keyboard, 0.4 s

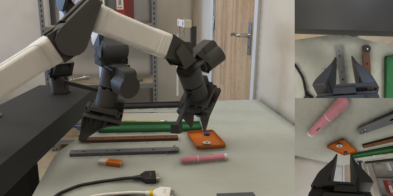R 132 314 906, 30 76 57, -84 -8 54, 38. L -182 325 901, -24 97 0, 0 0 100, 44. Camera 382, -1 25 97, 100 2 0

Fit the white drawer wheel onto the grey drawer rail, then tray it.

R> d20 f15 w5 q4 l4 L> a1 f13 s12 q1
